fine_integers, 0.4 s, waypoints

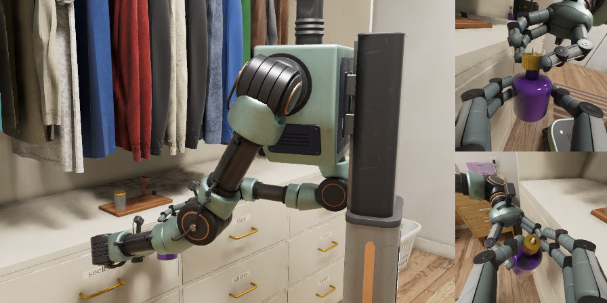R 475 -63 821, 61 70 -38, 77 -63 7, 25, tips 0 -19 146, 12 27 146, -12 20 149. L 473 -48 768, -18 -94 -28, -98 15 12, 53, tips 0 36 145, 12 -34 147, -12 -34 147. Base. Camera -173 1046 1298, 37 -91 -20, -92 -38 0
47461,-6328,82140,-20622,-10352,-14350,2512,0,-1906,14621,1151,2672,14635,-1152,1961,14903,47331,-4777,76757,13327,-14163,8546,5299,0,3567,14491,1152,-3444,14657,-1152,-3440,14658,0,0,0

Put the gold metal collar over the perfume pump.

47369,-6213,81379,-20636,-10352,-14344,2163,0,-1820,14623,1151,2664,14640,-1152,1728,14899,47333,-4772,76783,13325,-14162,8548,3807,0,-339,13083,1151,-152,13567,-1152,-147,13568,2,-13,0
